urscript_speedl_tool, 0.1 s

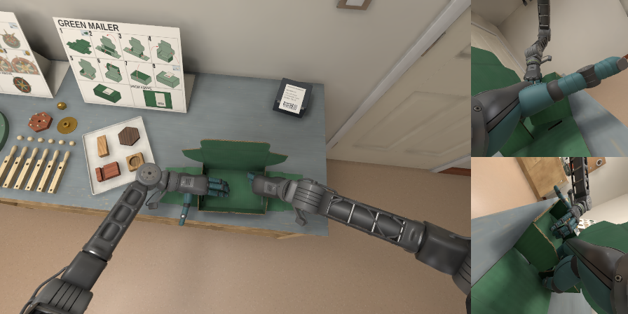R 92 778 208, 2 88 48, -100 -2 8, 0, tips 15 37 124, 22 49 119, 4 50 113, -13 81 121. L -82 794 170, 46 89 -3, -89 46 4, 86, tips 123 -3 33, 21 -102 126, 4 -106 125, -13 -102 122. Base. Head 0 69. Camera 1618, 0 93 36, 100 0 0

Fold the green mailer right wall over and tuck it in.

speedl(in_tool([0.000, 0.000, 0.000, 0.00, 0.00, 0.00]), a=5) # right
rq_move(255) # right
set_thumb([0.000, 0.000, 0.000]) # right
set_index([0.000, 0.000, 0.000]) # right
set_middle([0.000, 0.000, 0.000]) # right
set_ring([0.000, 0.000, 0.000]) # right
speedl(in_tool([-0.004, -0.003, 0.000, 0.00, 0.00, 0.00]), a=5) # left
rq_move(27) # left
set_thumb([0.000, 0.000, 0.000]) # left
set_index([0.000, 0.000, 0.000]) # left
set_middle([0.000, 0.000, 0.000]) # left
set_ring([0.000, 0.000, 0.000]) # left
set_base([0.000, 0.000, 0.00])
set_head([0.00, 0.00])
